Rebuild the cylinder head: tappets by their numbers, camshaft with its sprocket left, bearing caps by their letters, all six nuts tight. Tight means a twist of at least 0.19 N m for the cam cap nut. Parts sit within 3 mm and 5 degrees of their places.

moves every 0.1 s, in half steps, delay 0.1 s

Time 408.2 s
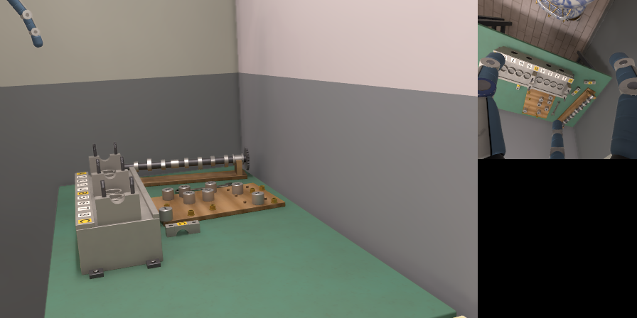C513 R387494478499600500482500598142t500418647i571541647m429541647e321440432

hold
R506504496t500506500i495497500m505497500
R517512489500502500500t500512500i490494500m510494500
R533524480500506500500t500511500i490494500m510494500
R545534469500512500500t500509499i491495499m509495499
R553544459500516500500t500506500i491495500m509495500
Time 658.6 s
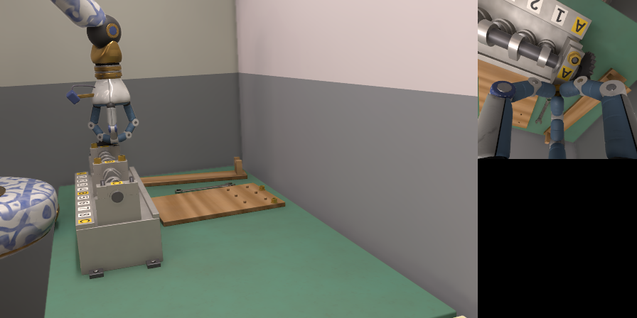C513 R427553524500600499488501599008t500488633i511506632m490505632e382442477

R500500500500608500500
R499500502500606500500
R501500503500606500500
R501500503500606500500
R501500503500606500500
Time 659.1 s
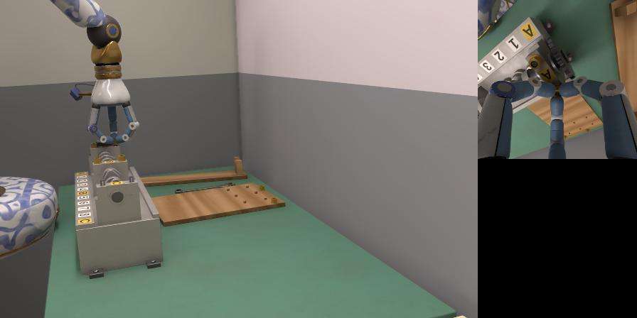C513 R427553524499600499578501563008t500488633i511505632m490505632e381442478

R502500501500606500500
R502500501501606498500
R501500503501608498500
R501500503500608500500
R502500501500606500500
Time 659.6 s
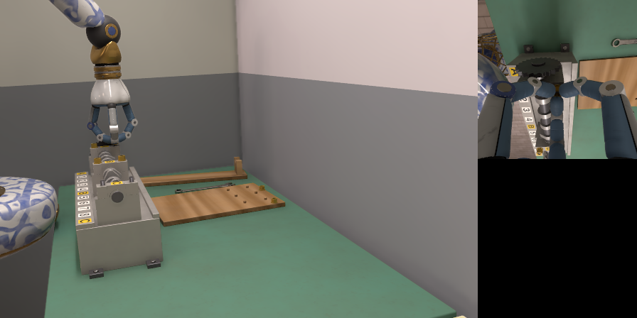C513 R427553524500600500594500467008t500488633i510505632m490505632e381441479

R502500501500606500500t500505497i496498498m505497497
R502500501500606500500
R502500501500608500500
R502500501500606500500
R502500501500606500500
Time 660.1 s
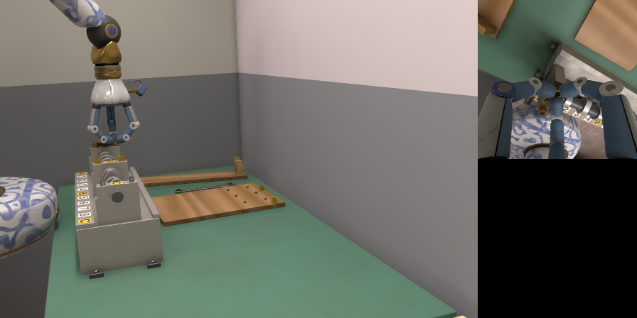C513 R427553524499600500522500402007t500489632i510506632m489506632e380441480

R502500501500602500500t500503498i497498497m504498497
R503500499500568500500t500501499i499499499m501499499
R503500499498528499500t500499500i501500500m499500500
R501500498498496499500t500498500m499500500
R500498500500470500500t500498500i502501500m499500500
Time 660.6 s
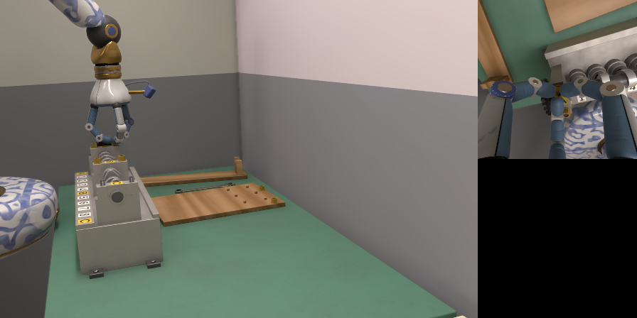C513 R427553524500600499453499412009t500489632i511506632m488506633e380441480

R500498500500436500500t500497500i502501500m498501500
R500498500499410502500t500497500i503502500m497502500
R500500500499400502500i502501500
R500500500500396500500t500498500m499501500
R500500500502396501500
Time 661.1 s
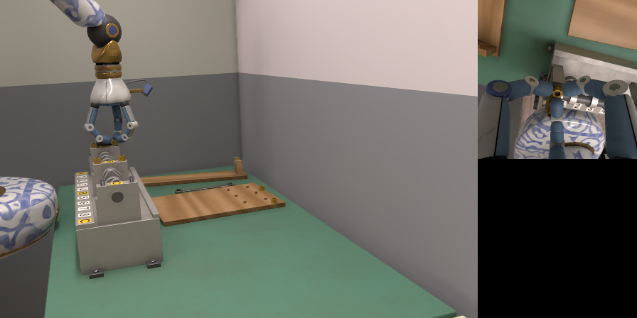C513 R427553524499600499513499401016t500485632i514508632m485508633e380441480

R500500500502398501500
R501500498500396500500
R500498500500398500500
R500498500500398500500
R500500500500396500500
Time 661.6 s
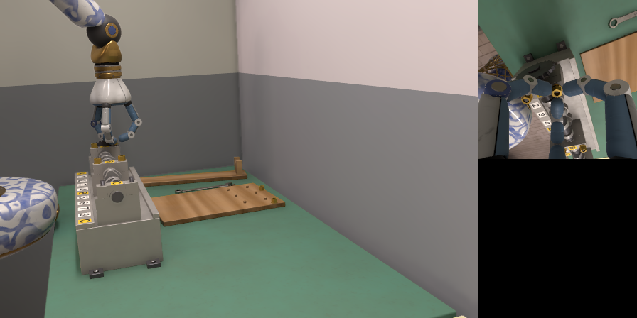C513 R427552524499600500590500456018t500483632i514508632m485508633e380441479

R500500500500396500500
R500500500500396500500
R500500500500398500500
R500500500500398500500
R500500500500398500500e509502493
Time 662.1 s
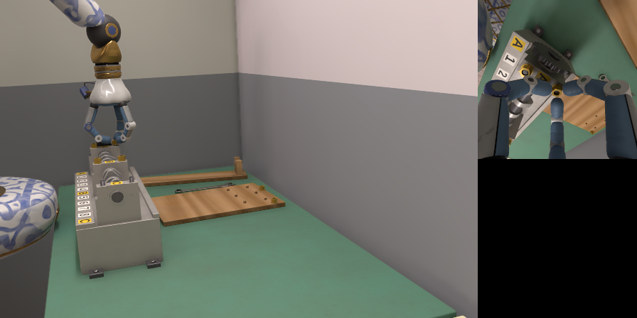C513 R427553524500600500586500551018t500483632i514508632m485508633e380441479

R500500500500396500500
R501498498500398500500
R500498500500396500500
R500500500500396500500
R500500500500396500500
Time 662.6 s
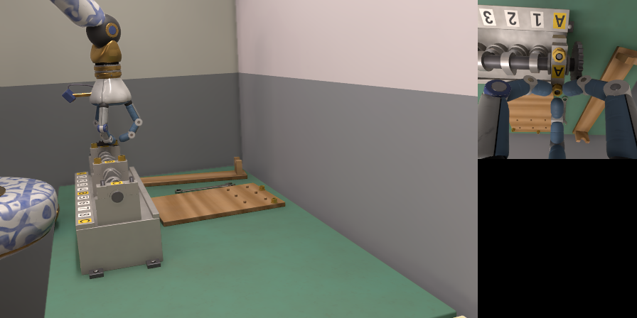C513 R427552524500600500506500600018t500483632i514508632m485508633e382442477

R500500500500396500500
R500500500500398500500
R500500500500398500500
R500498500500398500500
R500500500500396500500
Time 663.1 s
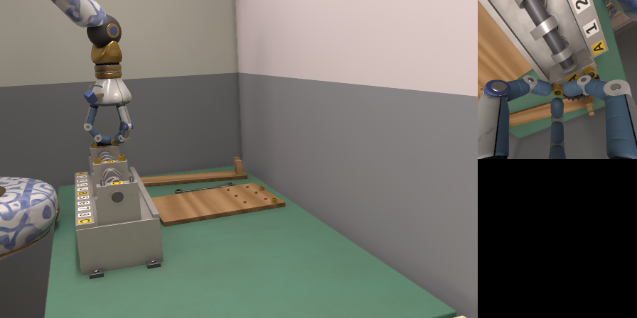C513 R427553524499600500420500560018t500483632i514508632m485508633e383442477

R500502500500402500500t500503500i498499500m503499500
R500502500500426500500t500505500i496498500m505498500
R500500500500454500500t500505500m505498500
R500500500500478500500t500504500i496498500m505497500
Rt500504500i501500500m502498500
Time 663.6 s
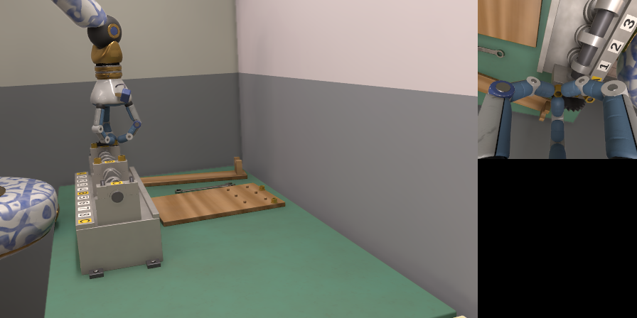C513 R427553524499600499401499488010t500488632i512507633m489507633e384442476

Rt500501499i497498498m502498498
Rt500502497i494496496m505497495
R500502500500502500500
R500500500500514500500t500502498i496497497m504498497
R500500500500534500500
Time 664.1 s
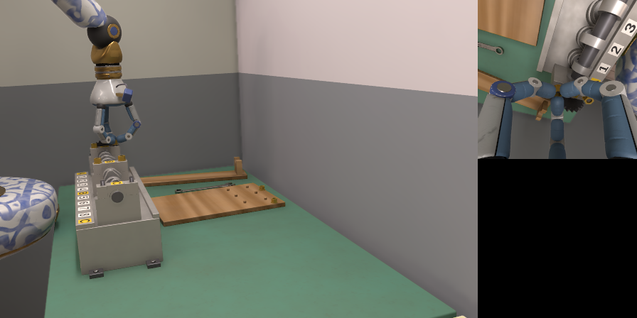C513 R427553524499600499401499487008t500489632i511506632m490506632e384442476

R500500500500564500500t500502499
R502500501500590500500
R502500501500602500500i495498497
R500500500500606500500t500503498i494498496m504497497
R500500500500606500500i493498496m505497497
